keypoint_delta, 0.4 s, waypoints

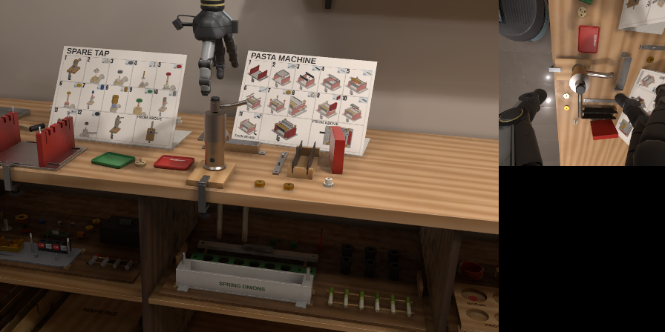R -83 335 1523, 2 100 4, 19 -5 98, 127, tips 0 -77 176, 30 124 157, 0 73 178, -30 125 157. Camera 600, 1 35 94, 100 -3 0

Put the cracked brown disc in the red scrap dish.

R461527508510500526490502476t500510499i500499500m500482500r500500500
